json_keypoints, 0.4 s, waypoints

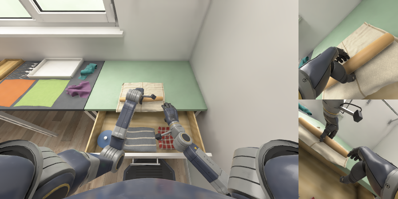R 418 -101 837, 56 10 -82, 81 14 57, 75, tips 15 2 125, 21 92 126, 4 92 125, -13 92 121, -27 94 107. L 543 57 824, 8 0 -100, -100 5 -8, 58, tips 15 -10 125, 21 -83 125, 4 -83 126, -13 -84 121, -27 -86 109. Base. Head 0 54. Camera 105 -1 1426, 58 0 -81, 0 -100 0
{"right": {"points": [350.6, -112.7, 935.2, 379.9, -107.7, 809.5, 456.8, -94.4, 864.1], "thumb": [14.5, 1.7, 124.6], "index": [21.1, 91.9, 125.6], "middle": [3.9, 91.9, 125.5], "ring": [-12.8, 92.2, 121.4], "little": [-27.5, 94.1, 107.3]}, "left": {"points": [532.9, 57.1, 943.7, 504.1, 58.8, 820.9, 581.6, 54.6, 827.4], "thumb": [15.1, -10.0, 124.5], "index": [20.5, -82.8, 125.3], "middle": [4.0, -83.1, 125.7], "ring": [-13.0, -83.7, 121.4], "little": [-27.3, -85.7, 109.5]}, "base": [0.0, 0.0, 0.000], "head": [0.000, 0.948]}

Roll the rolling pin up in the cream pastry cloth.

{"right": {"points": [351.7, -109.2, 936.3, 380.9, -104.3, 810.6, 458.0, -90.9, 865.3], "thumb": [14.6, 1.5, 124.6], "index": [21.1, 92.6, 125.6], "middle": [3.7, 91.3, 125.5], "ring": [-12.8, 91.9, 121.4], "little": [-27.3, 94.4, 107.8]}, "left": {"points": [528.4, 59.7, 972.6, 501.6, 61.5, 848.8, 581.8, 55.9, 857.8], "thumb": [15.2, -9.6, 124.5], "index": [20.5, -84.3, 125.3], "middle": [4.0, -84.1, 125.7], "ring": [-12.8, -85.8, 121.4], "little": [-27.3, -87.1, 109.5]}, "base": [-0.1, 0.0, 0.000]}
